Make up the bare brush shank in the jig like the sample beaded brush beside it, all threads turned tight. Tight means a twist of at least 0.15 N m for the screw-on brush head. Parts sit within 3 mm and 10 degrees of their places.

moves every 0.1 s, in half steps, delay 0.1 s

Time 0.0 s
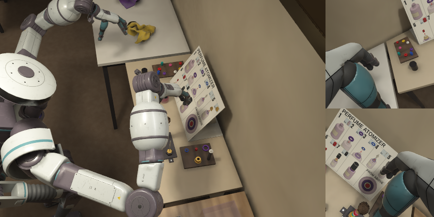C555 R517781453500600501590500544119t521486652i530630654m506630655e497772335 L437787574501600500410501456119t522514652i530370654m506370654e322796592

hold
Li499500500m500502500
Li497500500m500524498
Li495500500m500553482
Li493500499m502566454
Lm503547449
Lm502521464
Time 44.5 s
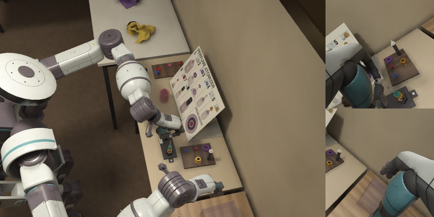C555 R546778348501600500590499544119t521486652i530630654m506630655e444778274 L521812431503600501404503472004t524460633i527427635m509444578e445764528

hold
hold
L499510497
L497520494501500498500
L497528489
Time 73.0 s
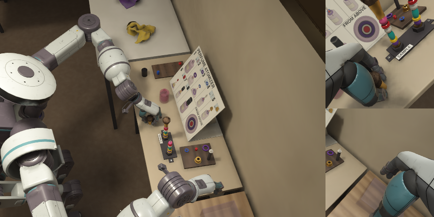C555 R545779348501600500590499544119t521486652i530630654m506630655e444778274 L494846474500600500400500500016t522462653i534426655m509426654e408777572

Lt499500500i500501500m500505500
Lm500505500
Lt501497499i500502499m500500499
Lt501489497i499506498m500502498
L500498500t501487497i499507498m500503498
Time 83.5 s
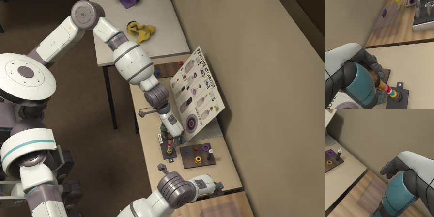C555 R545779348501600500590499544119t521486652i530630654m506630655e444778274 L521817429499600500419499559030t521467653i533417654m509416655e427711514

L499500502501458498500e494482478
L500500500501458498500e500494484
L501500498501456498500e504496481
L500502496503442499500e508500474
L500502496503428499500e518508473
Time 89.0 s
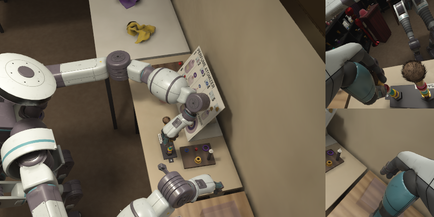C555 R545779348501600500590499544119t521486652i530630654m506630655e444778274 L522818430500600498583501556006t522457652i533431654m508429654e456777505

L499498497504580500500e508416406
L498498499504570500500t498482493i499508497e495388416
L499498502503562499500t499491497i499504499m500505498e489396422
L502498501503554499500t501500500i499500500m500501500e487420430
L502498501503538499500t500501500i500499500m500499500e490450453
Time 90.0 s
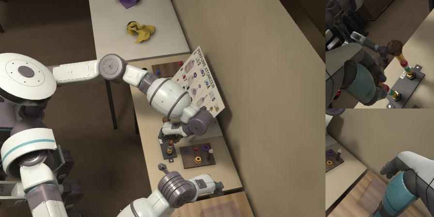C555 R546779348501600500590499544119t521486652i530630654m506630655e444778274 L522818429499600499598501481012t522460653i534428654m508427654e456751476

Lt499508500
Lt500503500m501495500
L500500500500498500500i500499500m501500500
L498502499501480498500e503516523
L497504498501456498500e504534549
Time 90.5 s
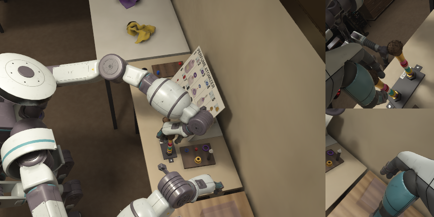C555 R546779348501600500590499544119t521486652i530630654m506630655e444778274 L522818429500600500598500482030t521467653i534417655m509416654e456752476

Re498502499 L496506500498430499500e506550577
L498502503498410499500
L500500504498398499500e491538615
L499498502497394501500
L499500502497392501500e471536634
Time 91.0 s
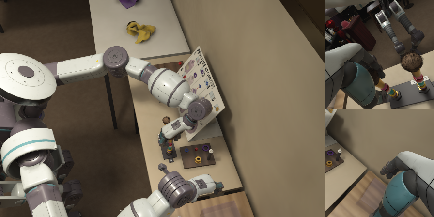C555 R546779348501600500590499544119t521486652i530630654m506630655e444778274 L521819429501600501586498551029t521467653i534417655m509417654e456760495

L499500502497388501500e458514637
L499500502496386500500e447484631
Re500500500 L496498502497386498500e437446616
L495496501497392498500e436424590
L496498500495402497500
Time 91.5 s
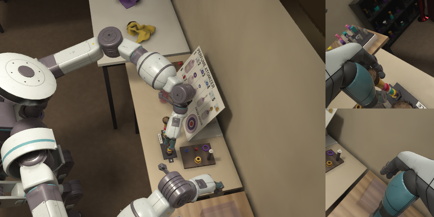C555 R546779348501600500590499544119t521486652i530630654m506630655e444778274 L521819429500600502505498600029t521467653i534417655m509417654e445758526

L500498500495410497500e446384522
L500500500497420498500
L498498499499430497500
L498500499499438497500
L499498502501440498500e462370411
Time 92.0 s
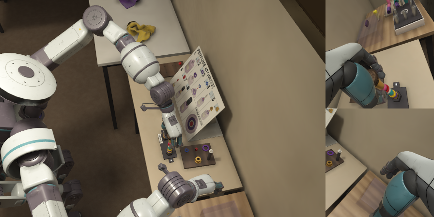C555 R545779348501600500590499544119t521486652i530630654m506630655e444778274 L521818429500600500438500578029t521467653i534417655m509417654e433730528

L499498502501446498500e466388404
L499498502501452498500e471410407
L499502502501456498500e481448436
L501500503501458498500e492476465
L501502503501458498500e499492481
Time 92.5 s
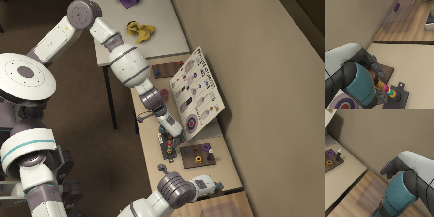C555 R545779348501600500590499544119t521486652i530630654m506630655e444778274 L520819428500600499410500544029t521467653i534417655m509417654e425706509

L500498500503452499500e503494479
L499500497502438501500e513504477
L500498496501426498500e524520482
L502502497501416498500e539540485
L502502497503406499500e556566484
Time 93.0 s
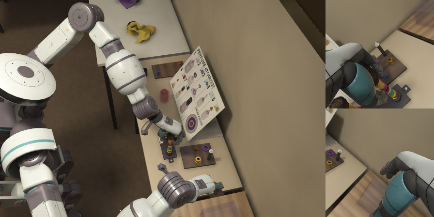C555 R545779348501600500590499544119t521486652i530630654m506630655e444778274 L520818428501600499400501492029t521467653i534417655m509417654e428707505

L502502497502398501500e569588480
L499502497502394501500e579612476
L500502496502390501500e584634467
L499502497502388501500e581650459
L499504497502386504500e569644445
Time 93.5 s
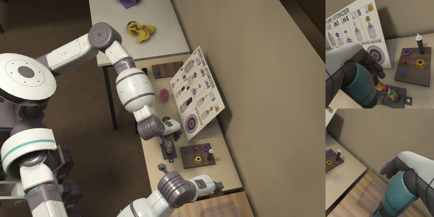C555 R545779348501600500590499544119t521486652i530630654m506630655e444778274 L521818428502600498446500416029t521467653i534417655m509417654e445731501

L498506499502384504500e546594425
L498504499502388504500t500499500i500502500m500502500e522528411
L498500499503404502500t500496500i500505500m500505500e504486417
L498496499501422503500e498474432
L499500502501430503500t500496500i500505500m500505500e492470438
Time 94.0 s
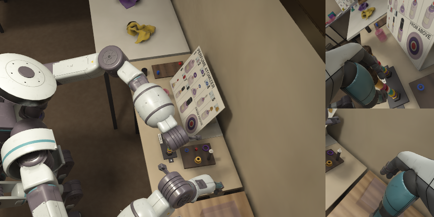C555 R546779348501600500590499544119t521486652i530630654m506630655e444778274 L521818428501600500536499407024t521465653i534420655m509420654e454748484

L499500502499440502500t500497500i500505500m500505500e481438422
L502500501499454502500t500497500i500505500m500505500e470428416
L502492501498474499500t500497500i500505500m500505500e476446445
Lt500497500i500505500m500505500
L501500503t500497500i500505500m500505500
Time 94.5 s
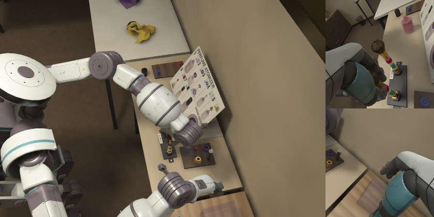C555 R545779348501600500590499544119t521486652i530630654m506630655e444778274 L521818428501600499570499428012t522460653i534428655m509428655e450736467

Lt500501500m500501500
Lt501492498i499504498m499503498
Lt502483495i498506497m499507496
L498500499500510500500t502476492i498509496m499510495e503502506
L498500499500528500500i498510496e506506522
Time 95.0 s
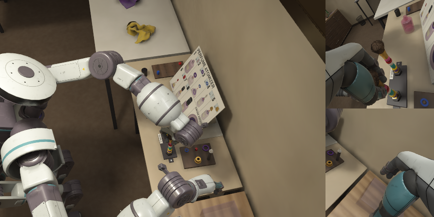C555 R546779348501600500590499544119t521486652i530630654m506630655e444778274 L521818429501600499569499428007t522458653i533431654m509430654e450735467

L497502501500556500500i498511496m499511495e509514552
L497502501500588500500e512524583
L498502499500608500500e512540606
L499502497500616500500e510558623
L499502497498616499500e506568626
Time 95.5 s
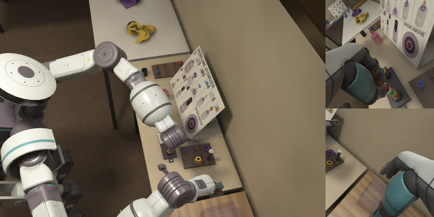C555 R545779348501600500590499544119t521486652i530630654m506630655e444778274 L521818428500600500509500400006t522457652i534431654m508431654e452740482

L498502499498616499500
L497502501498616499500e482538619
L497502501498616499500
L499502502498616499500
L499502502498616499500e455518617
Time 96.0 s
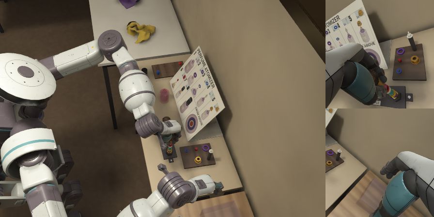C555 R545779348501600500590499544119t521486652i530630654m506630655e444778274 L521818428500600500420500440006t523457652i534431654m508431654e449751512

L496502502496612500500
L496502502496604500500e460538597
L498504503496598500500
L501502503497590501500t500479493m500509496
L501502503497582501500e482548543
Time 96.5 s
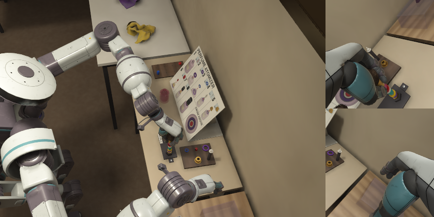C555 R545779348501600500590499544119t521486652i530630654m506630655e444778274 L520818429501600501404501529006t523457652i534431654m508431654e440759536

L502502501497578501500
L502502501496576502500
L502502501496576502500e506550501
L502502501499576502500e515544486
L503502499499578502500e524548470
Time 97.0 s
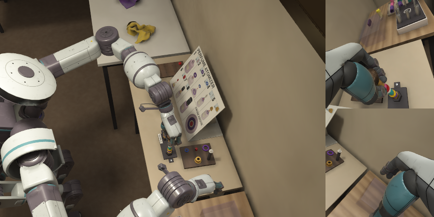C555 R546779348501600500590499544119t521486652i530630654m506630655e444778274 L521818430501600500444501583006t523457653i534430654m509431654e438771542

L501502498499580502500
L503502499499584502500t499480493i497512496e536546442
L501502498501594503500
L501500498501602503500e552518398
L502502497502608501500e554496383
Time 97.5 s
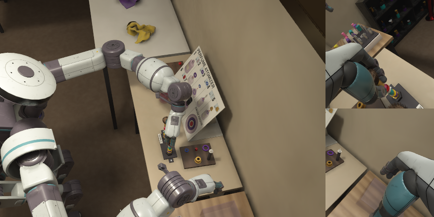C555 R545778348501600500590499544119t521486652i530630654m506630655e444778274 L521818430501600499517501599006t522457653i533431655m509430654e446782530

L503500499502610501500e548464377
L501500498503610502500e540438371
L501500498504610500500e534440369
L501498498504600500500e519456386
L499500497504584500500e510436407
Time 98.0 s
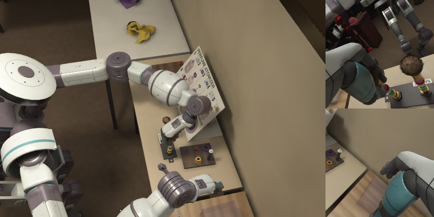C555 R545779348501600500590499544119t521486652i530630654m506630655e444778274 L521818430501600498590500543006t522457653i533431655m509430654e456775501

L501500498504574500500i498511496e498402416
L502498501503566499500t499491497i499505498m500505498e489394422
L502498501503556499500t500501500i499500500m500500501e491418432
L502498501503538499500i500499500m500499500e490448457
L499500502503518499500i500499500
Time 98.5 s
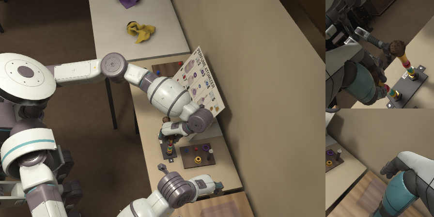C555 R545778348501600500590499544119t521486652i530630654m506630655e444778274 L521818429500600498599500489008t522458653i534430655m509430655e456755481

Lt499500500i500499500m500498500
Lt499501500i500499500m500498500
Lt499505500i499495500m500493500
Lt499510499i500487499m500488499
Lt500509500i500489499m500488499
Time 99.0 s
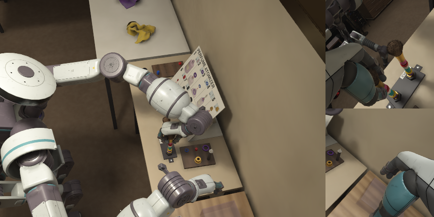C555 R546779348501600500590499544119t521486652i530630654m506630655e444778274 L521818429500600499598500481017t522462653i533425655m509424655e456753479

Lt500504500i500494500m500494500
L500500500500498500500i500499500
L501502498500478500500t500499500e503522518
L502502497500454500500m500501500e508544537
L502504501500428500500
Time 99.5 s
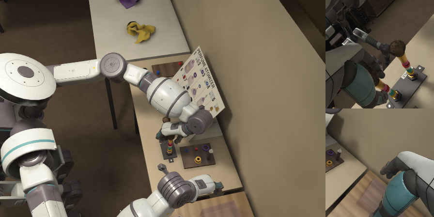C555 R545779348501600500590499544119t521486652i530630654m506630655e444778274 L521818429501600500600499491031t521468653i533417654m509416654e456754480

L501502503499408502500e496534588
L501500503497396501500
L499500502497390501500e478528630
L497498501498388499500
L496500502497386501500
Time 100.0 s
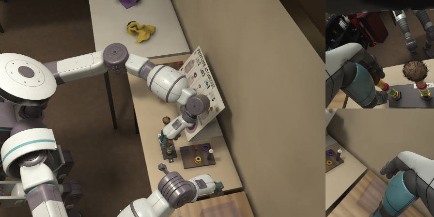C555 R546779348501600500590499544119t521486652i530630654m506630655e444778274 L522819429501600501579499561031t521468653i533417654m509417654e455762502

L497498501496386500500e445470627
L497498501497386498500e436440611
L497498501497392498500e437416581
L497500501497402498500e440398548
L497502501497410498500
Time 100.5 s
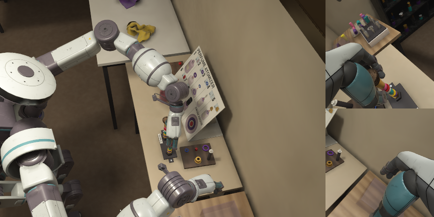C555 R545779348501600500590499544119t521486652i530630654m506630655e444778274 L521818429499600501483499599030t521468653i533417654m509417654e442751529

L498498499498420496500e450362475
L498498499499430497500
L497498501499436497500
L499500502499440497500e459372395
L501500503501448498500e465400401
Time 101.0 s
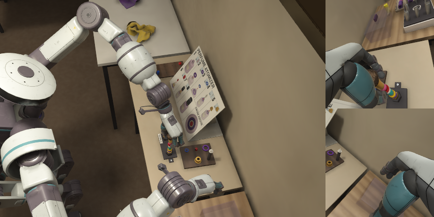C555 R545779348501600500590499544119t521486652i530630654m506630655e444778274 L521818429499600499427500568030t521468653i533417654m509417654e430719521

L499502502503454499500e479442432
L499502502503458499500e491474467
L499500502501458498500e497490485
L502498501501458498500e500492484
L501500498500448500500e506498478
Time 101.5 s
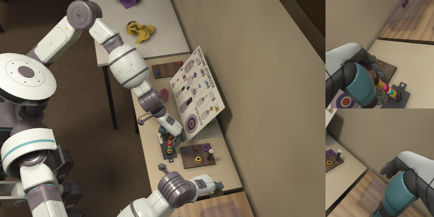C555 R546779348501600500590499544119t521486652i530630654m506630655e444778274 L521819429500600499406500534030t521468653i533417654m509417654e425706507

L500500496500432500500e515508478
L500502496503422499500e528526484
L502500497503412499500e545548487
L501502498502402501500e562574485
L501502498502396501500e571594481
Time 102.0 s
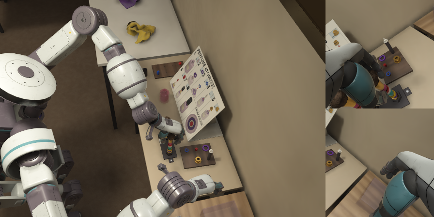C555 R545778348501600500590499544119t521486652i530630654m506630655e444778274 L521818428500600499405500469030t521468653i533417654m509417654e431711504

L500502496502392501500e582620471
L499502495502390501500e583640465
L499504495503386502500e580662458
L498506499502384504500e566642439
L499506502502384504500e538572418
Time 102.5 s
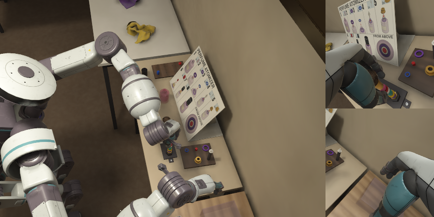C555 R545779348501600500590499544119t521486652i530630654m506630655e444778274 L521818428502600498472499404030t521468653i533417654m509417654e450741498

L498502499502392504500t500498500i500503500m500503500e513500406
L498498499502406504500t500496500i500504500m500505500e499470414
L498500499501416503500i500504500e495468425
L500500500499430502500t500497500i500504500m500505500e483440418
L502498501499448502500t500497500i500504500m500505500e471426414
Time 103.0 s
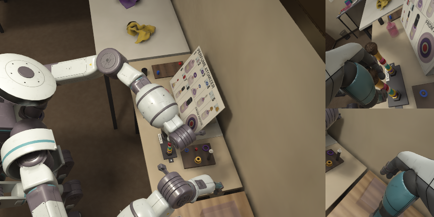C555 R545778348501600500590499544119t521486652i530630654m506630655e444778274 L521819428501600500555499417023t522464653i533421654m509421654e454746479

L501494503500470500500t500497500i500504500m500505500e479448437
Lt500497500i500504500m500505500
Lt500497500i500504500m500505500
Lt500497500i500505500m500505500
Lt500497500i500505500m500505500
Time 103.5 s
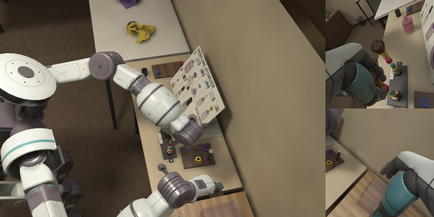C555 R545779348501600500590499544119t521486652i530630654m506630655e444778274 L521818429500600500570500428012t522460653i533427655m509429655e450736466

Lt500501500i500505500m500499500
L501500498500506500500t500494498i500502499m500503498
L500502500500524500500t501484495i499505497m499507496e502502520
L498502499499550502500t502480494i498507497m499509496e505510547
L497502501499582502500t501484495e511522578
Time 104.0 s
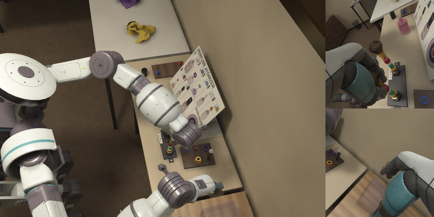C555 R546779348501600500590499544119t521486652i530630654m506630655e444778274 L521819428500600500561500421007t522458652i534430654m509431654e450736468

L498502499498604499500t501483495i498509497m499509496e512536604
L499502497498614499500t500481494i498511496m499509496e510554623
L499502497498616499500t500480493m499510495e508570627
L498502499498616499500
L497502501498616499500e482538623
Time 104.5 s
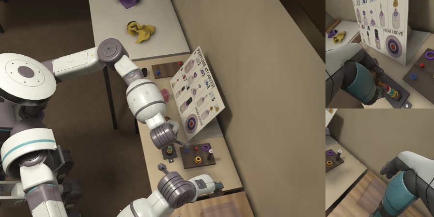C555 R545779348501600500590499544119t521486652i530630654m506630655e444778274 L521818428499600500473499404006t523457652i534430654m508432654e453747493

L497502501498616499500
L497504501497616498500
L497502501496616500500e458522617
L498504503497612501500
L499504502497606501500e460536597
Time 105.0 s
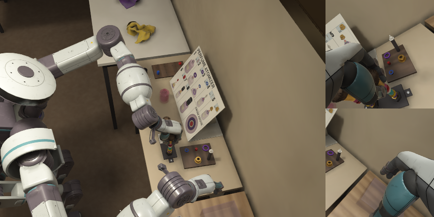C555 R545779348501600500590499544119t521486652i530630654m506630655e444778274 L521818428500600501404500473006t523457652i534430654m508432654e446753522

L499502502496600500500
L499502502496590500500e469542565
Re502498501 L501502503495582501500
L501502503496578502500t499481493m500509496
L501506503496576502500
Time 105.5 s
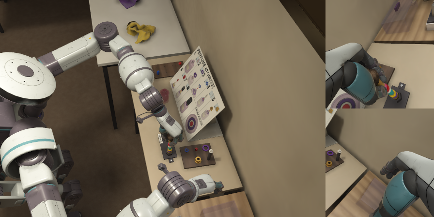C555 R545779348501600500590499544119t521486652i530630654m506630655e444777273 L521818429501600500414500552006t523457652i534430654m508432654e438763540

L503502499497576501500e506552501
L502502501497576501500e514542487
L501502498499578502500
L501502498499580502500e527550460
L501502498498584503500
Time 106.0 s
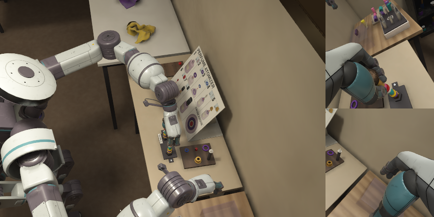C555 R545778348501600500590499544119t521486652i530630654m506630655e444779274 L521818429501600500466501594006t523457652i534430654m509431654e440776540

L503502499501592503500e541534425
L501502498501600503500
L502500497502606501500e551502388
L502500497502610501500e550466377
L502500497503610502500t498481493i498511495e543438370
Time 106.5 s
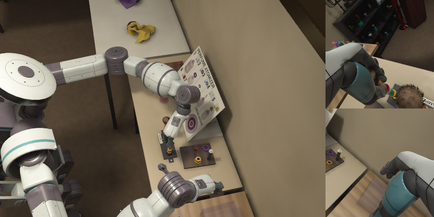C555 R546779348501600500590499544119t521486652i530630654m506630655e444778274 L521818430502600498549501587006t523457652i534430654m509431654e450784520

L501498498503610502500e535438368
L499498497503602502500e522454381
L500498496504588500500e511440400
L499498497504576500500e501402410
Re498500499 L500498500503568499500t499489497i499506498m500505498e491390419
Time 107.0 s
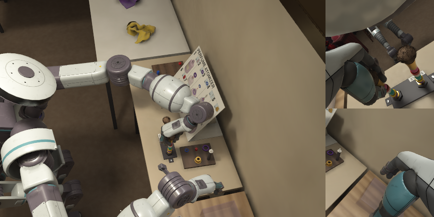C555 R546779348501600500590499544119t521486652i530630654m506630655e444778274 L521819429500600498598500518006t522457652i534430654m509431654e458771492

L501496503503558499500t500499500i500501500m500501500e490410429
L502498501503542499500t500501500i500499500m500499500e489444452
hold
Lt499500499i500499499m500499499
Lt500500499i500499500m500499500
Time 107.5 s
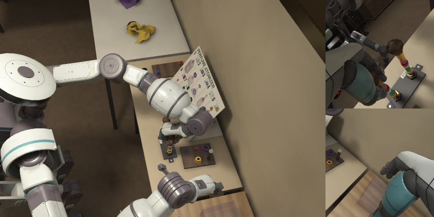C555 R545779348501600500590499544119t521486652i530630654m506630655e444778274 L521819429500600499598500481010t522459653i534428654m509430654e456753478

Lt499504500i500496500m500495500
L498498499500502500500t499509500i500490500m500487500
Lt499509501i499489500m500486500
L500500500t500505501i499493501m500492501
Lt500501501
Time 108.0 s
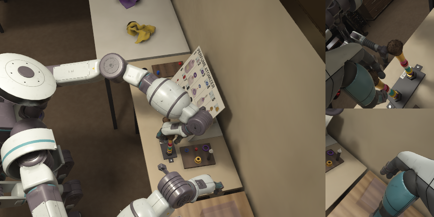C555 R545779348501600500590499544119t521486652i530630654m506630655e444778274 L521818429500600499598500481030t521467653i534417654m509417654e456753478

L500502500501484498500m500501500e504512514
Re500500500 L499502497501460498500i500501500e508536535
L500504500500434500500
L501504503500412500500
L501504503500398500500e490530605
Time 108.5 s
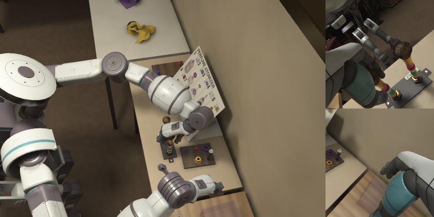C555 R546779348501600500590499544119t521486652i530630654m506630655e444778274 L521819429501600500599499514030t521468654i534417655m509417655e457758484

L499500502497392501500e483542629
L499500502496390500500
L498502503496386500500e456496641
L499498502497384498500
Re498498499 L497498501497386498500e438448615
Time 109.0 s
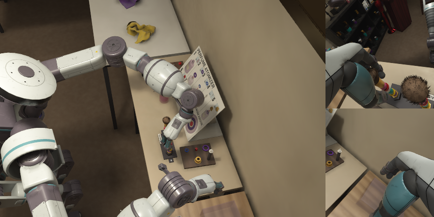C555 R546779348501600500590499544119t521486652i530630654m506630655e444778274 L522819429500600502545498589030t521468654i534417655m509417654e451762514

L497502501497392498500e437428588
L499500502497400498500e439404557
L499500502497406498500e443378518
L497498501497416498500
L497498501498428496500e455362451
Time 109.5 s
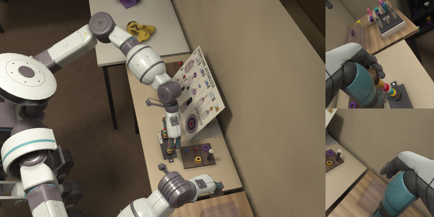C555 R546779348501600500590499544119t521486652i530630654m506630655e444778274 L521819429499600501457499590030t521468654i534417655m509417654e437741531

L499500502499436497500e459368428
L501500503501440498500e463378409
L501502503501446498500e467396402
L499500502501452498500e474424418
L496500502501456498500e484460452
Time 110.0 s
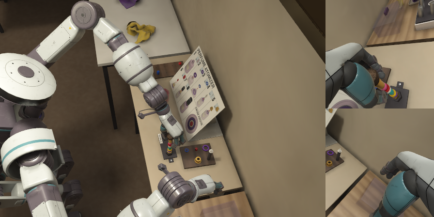C555 R546779348501600500590499544119t521486652i530630654m506630655e444778274 L521819429500600499417500556030t521468654i534417655m509417654e427711513

L499500502501458498500e494484478
L501502503501458498500e500494484
L501500498501454498500e505496480
L499502497503440499500e512504479
L500500496503426499500e523520483
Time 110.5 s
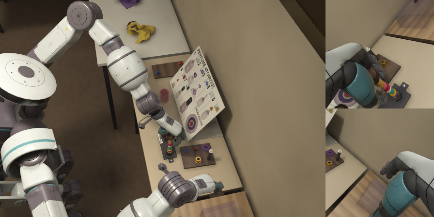C555 R546779348501600500590499544119t521486652i530630654m506630655e444778274 L521819429500600499403500524030t521468654i534417655m509417654e426705506

L499502497500416500500e538540487
L501502498500406500500e554564487
L501502498502398501500e568588482
L499502495502392501500e579612476
L497502494502390501500e584634467
